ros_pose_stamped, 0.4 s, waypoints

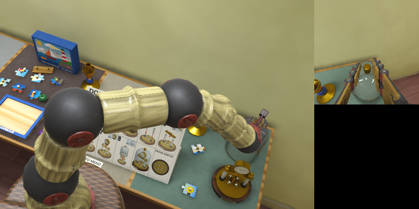R 528 -610 226, 74 -33 -58, -41 -91 0, 32. Base. Camera -265 -241 1245, 61 3 -79, 15 -98 9
pose: {position: {x: 0.5280, y: -0.6096, z: 0.2265}, orientation: {x: 0.870, y: -0.186, z: 0.447, w: 0.096}}
gripper: {position: 0.0316}
base: {forward: 0.0000, left: 0.0000, turn_left: 0.000}

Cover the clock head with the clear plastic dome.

pose: {position: {x: 0.5282, y: -0.6102, z: 0.2264}, orientation: {x: 0.870, y: -0.187, z: 0.447, w: 0.096}}
gripper: {position: 0.0118}
